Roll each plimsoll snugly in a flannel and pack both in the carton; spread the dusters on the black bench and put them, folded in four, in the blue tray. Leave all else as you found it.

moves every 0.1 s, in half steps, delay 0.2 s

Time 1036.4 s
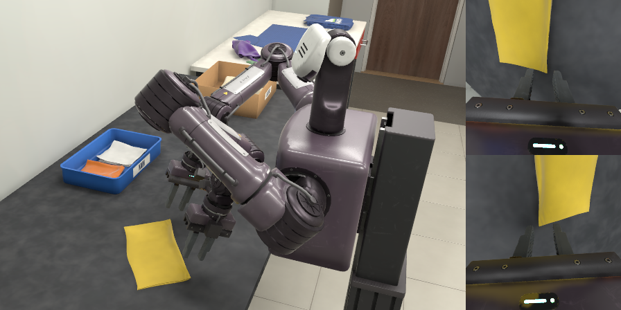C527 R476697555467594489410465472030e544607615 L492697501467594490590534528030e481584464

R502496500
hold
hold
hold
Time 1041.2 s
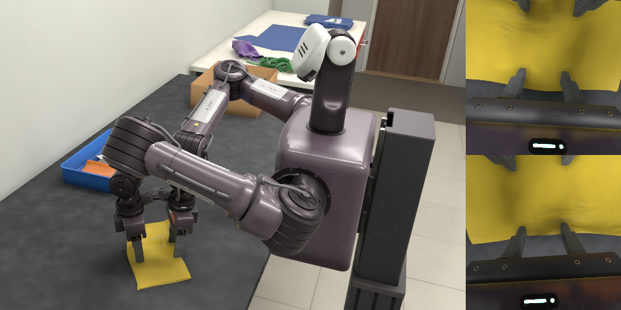C527 R479711525490599497470500595054e511615590 L456711518510599503531500405055e469602453

R500506502500500500490 L502506498500500500490
R502506500500500500492 L502506500500500500490
hold
hold
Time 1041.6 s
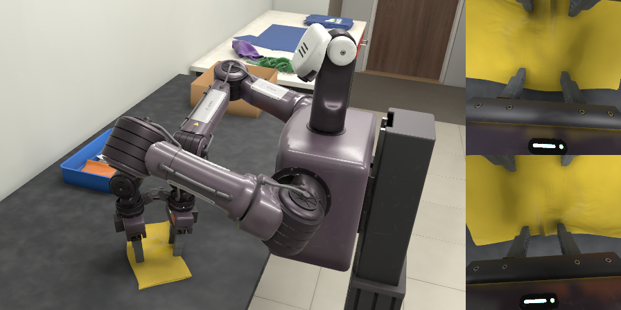C527 R479711525490599497470500595038e511615591 L456711518510599503530500405055e469602454

R502506500500500500503 L502506498500500500490
hold
hold
R502506500500500500490 L502506498500500498490
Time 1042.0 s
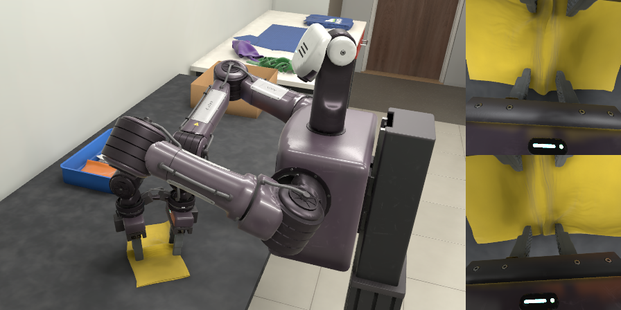C527 R479711525490599497470500595037e511615590 L456711518509600503530500405040e469602454

R502506502500500500490 L502506498500500498490
R502506502500500500490 L504506497500500500490
R502506500500500500490 L504506497500500500490
R504506499500500498490
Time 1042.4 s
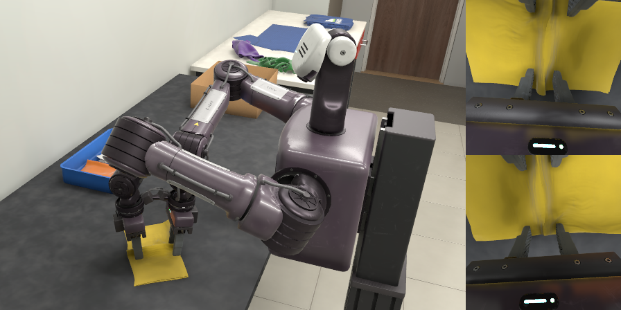C527 R479711525489599497470500595039e511615591 L456711518510599503530500405030e469602454

R504506499500500498490
R502506500500498500490
hold
R502506502500500500503
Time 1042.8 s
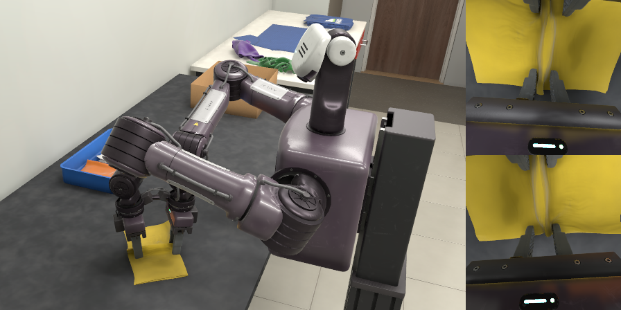C527 R479711525490599497470500595029e511615591 L456711518510599503530500405021e469602454

hold
R504506499500500500490 L502506498500500500490
R504506499500500500490 L502506498500500500490
R502506500500500498490 L502506498500500500490
hold
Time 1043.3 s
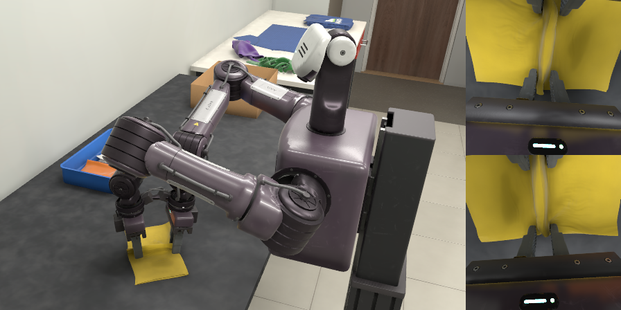C527 R479711525489599497470500595022e511615591 L456711518510599503530500405021e469602454

R504506499500500500493 L502506500500500500493
hold
hold
hold
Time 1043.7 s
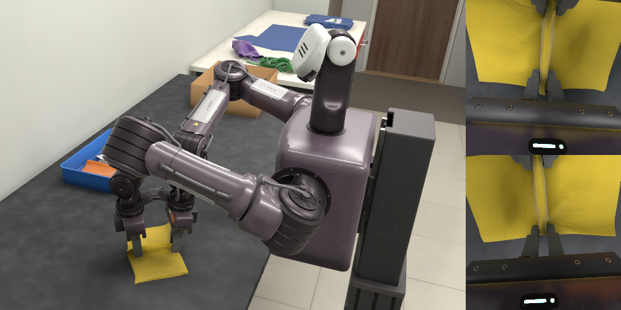C527 R479711525490599497470500595013e511615591 L456711518509600503530500405013e469602454

hold
R502506502500500498503 L502508498502500498496
R502506502500500498495
L502508500500498500500
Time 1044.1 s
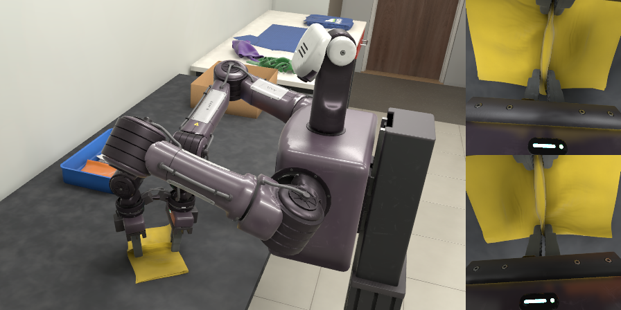C527 R479711525489599497470500595005e511615591 L456711518509600503530500405011e469602454

hold
hold
hold
hold
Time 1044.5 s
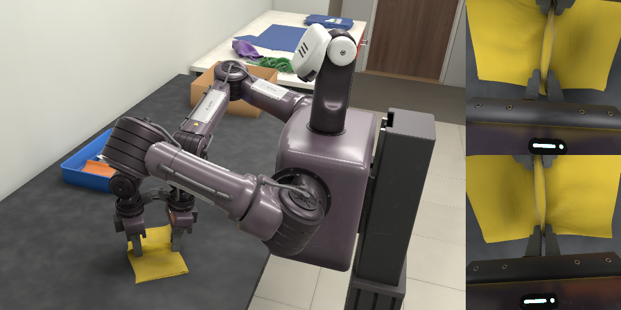C527 R479711525490599497470500595006e511615591 L456711518510599503530500405011e469602454

hold
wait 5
R504502499 L502504498
R504500499 L502500498
hold
